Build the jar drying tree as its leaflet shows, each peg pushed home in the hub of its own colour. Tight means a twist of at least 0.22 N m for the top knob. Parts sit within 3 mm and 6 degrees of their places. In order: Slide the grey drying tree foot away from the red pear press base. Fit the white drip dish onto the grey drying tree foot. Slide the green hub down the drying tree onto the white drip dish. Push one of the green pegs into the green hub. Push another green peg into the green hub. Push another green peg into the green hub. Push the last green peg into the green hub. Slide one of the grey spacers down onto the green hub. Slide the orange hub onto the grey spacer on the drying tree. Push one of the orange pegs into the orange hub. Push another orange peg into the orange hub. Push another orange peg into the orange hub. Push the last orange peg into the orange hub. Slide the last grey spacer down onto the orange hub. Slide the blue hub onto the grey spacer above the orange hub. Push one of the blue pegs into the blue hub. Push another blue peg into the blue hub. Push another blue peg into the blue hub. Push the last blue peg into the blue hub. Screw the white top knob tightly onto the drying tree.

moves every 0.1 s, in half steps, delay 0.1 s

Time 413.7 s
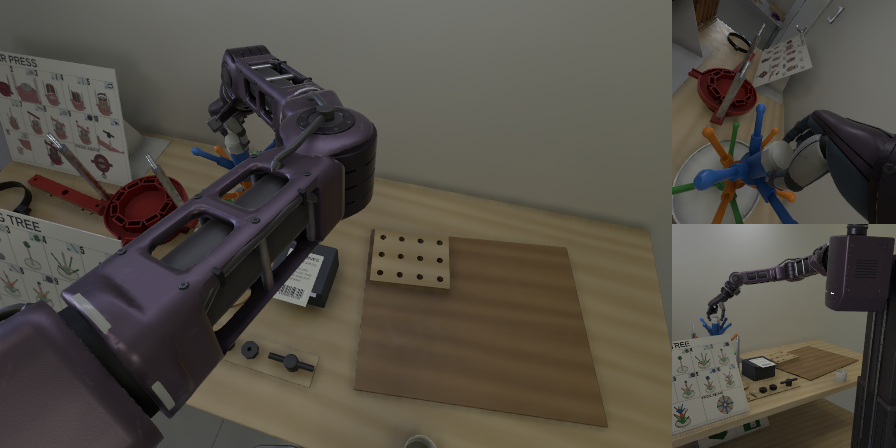C556 R447623380501600500420501560024t512515604i512566605m506536557r492533552l482533547e493567308

R494498495500440500500t501511498i502487498m500500499r500500499l501500498
R496498496501488498500t500517496i502482497m500500497l501500498
R500498496502542496500t500518495i502486497r500500498l501500498
R502498496501580498500t500521495i501485497m500500497r500500498l500500498
R500498496502594501500m500500497r500500498
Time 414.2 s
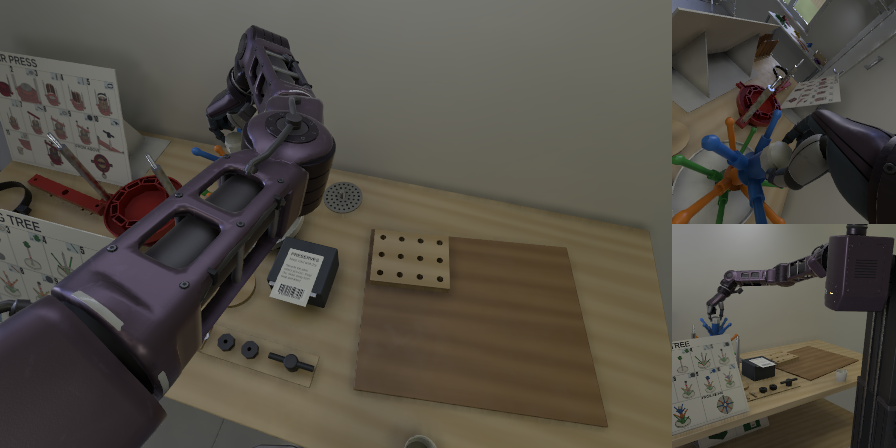C556 R446623380501600500406501534019t513517605i513561605m506537559r492534553l483533548e485570311

R497498496502592501500t502519495r500500498l500500498
R497498496502586501500t502518495i502483496m500500497r500500498l500500498
R496500498500586500500
R496498498500590500500m500500498r500500498l500501498
R496498498502596501500
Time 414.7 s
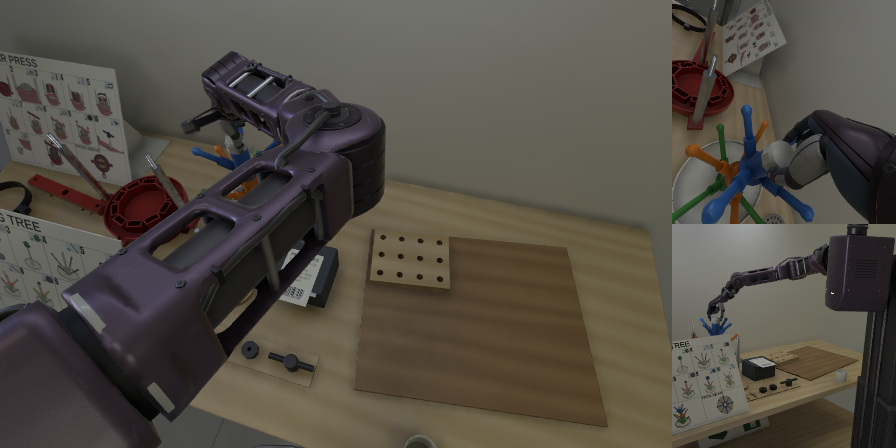C556 R446623380501600500458501591018t512519604i513563605m506537555r492534550l482533545e496564307

R498498499502608501500t503517496m500501498r500501498
R498498499503594499500t502510498i501490498m500500499r500500499
R498498499501554498500t500501500i500499500m500500501r500500501l500499501
R499498497498494499500t500498500i500502500
R501500498498436499500t501497500i500504500
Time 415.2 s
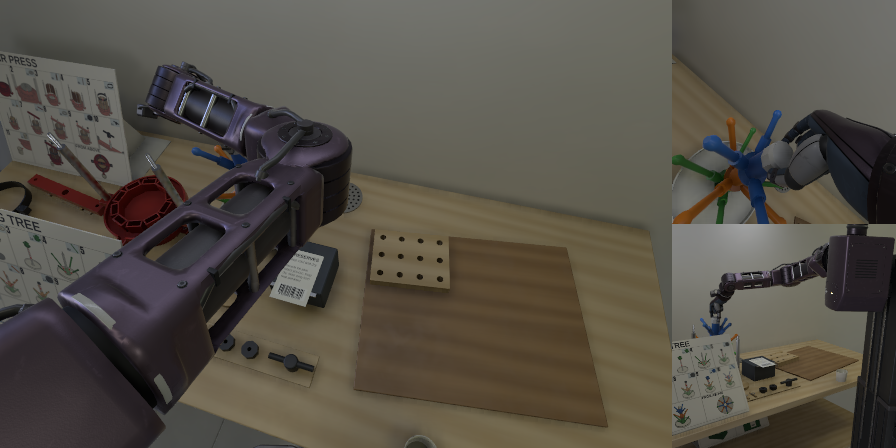C556 R446623380501600501530499595020t511518604i514563605m506537553r492534548l482534544e488571310

R502500496498404499500
R501498494498400499500
R500498496499404502500t499500500i500499500
R498498499499410502500
R499498502499414502500t500498500m500500503r500500502l500500501
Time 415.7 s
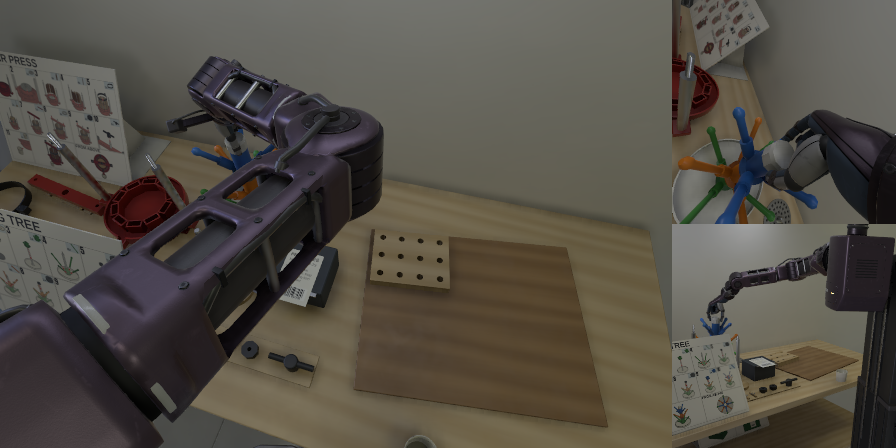C556 R446623380502600500460501592024t512515604i514567605m506537555r492534550l482533545e496565307

R500498500500414500500t501505500i499495500m500500508r500500506l500500505
R500496500500408500500
R498498499500402500500i499500500
R494498495501426503500i501494499m500500501
R493498492501462503500t500509498i502487498m500500498r500500498l501500499
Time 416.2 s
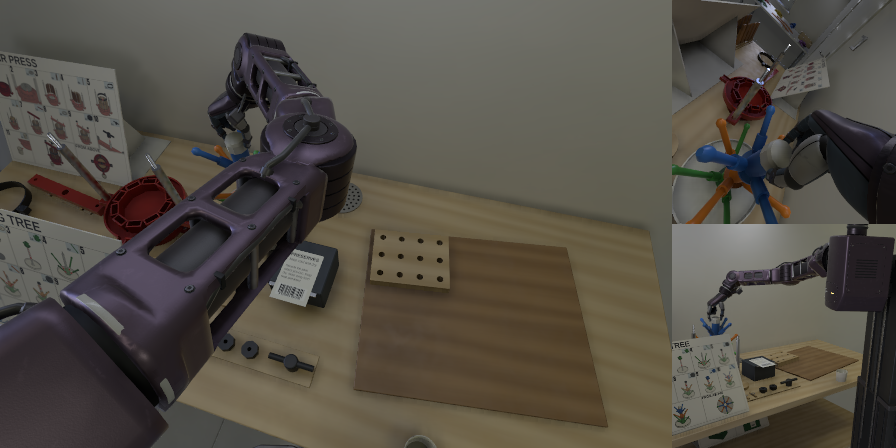C556 R447623381501600500407501537021t512517605i512566605m506537562r492534555l482533550e486570311

Rt501518495i502482496m500500497l501500498
Rt502519495i502485497
Rt502521495i502484497m500500497r500500498l501500498
R499498497501512498500t502515497i502489498r500500498l500500498
R501498498499548497500t502517496i501487497m500500497r500500498e553486480
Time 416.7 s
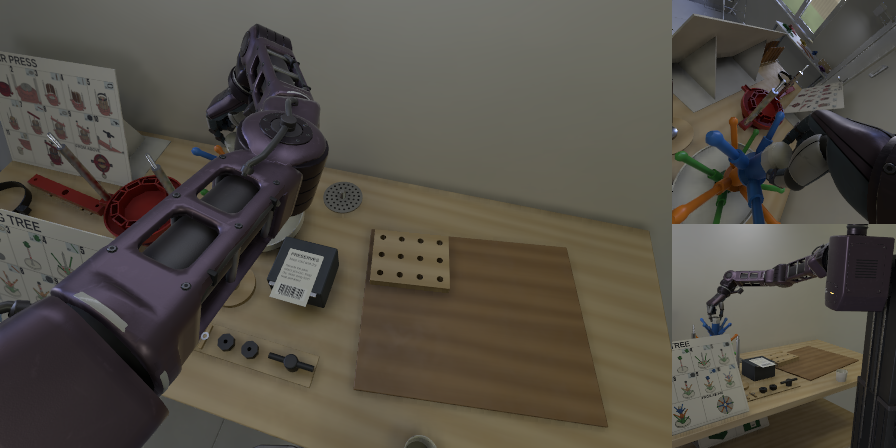C556 R446623380500600500402500521019t512517604i513561605m506537559r492534553l483533548e481571313

R501498498499584497500t502516497i501488498r500500498l500500498
R500498496500594500500t501510498i500494499m500500497r500500498
R500498496502588501500t501511498i501491499r500500498l500501498
R497500496500586500500t502512498i502488498m500500498r500500498
R497500496499586502500t502514497i502485497m500500498l500501498
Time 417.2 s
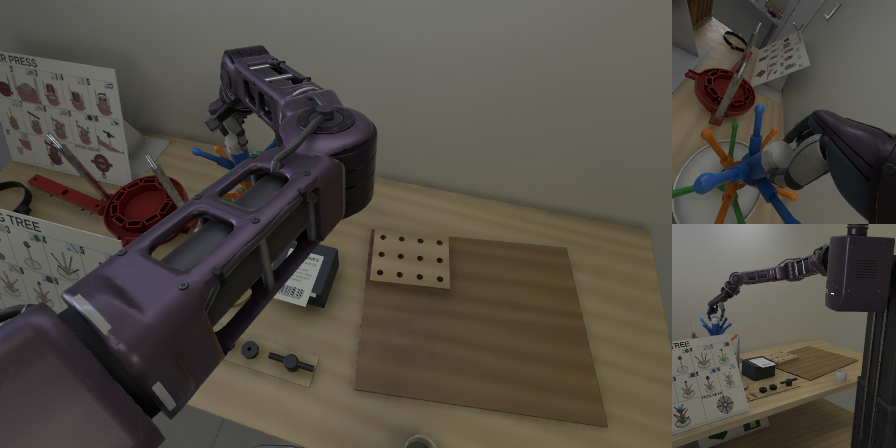C556 R446623380501600499433501574019t512518604i513563605m506537555r492534550l482533545e495565308

R496498498499590502500t502515496i501483496m500501498r499501498
R496498498500598500500t503518495i502481495l500501499
R498498499500608500500
R499498497500592500500t501509498i501491498
R499498497500550500500t499500500i500501500m500499501r501499501l500499500
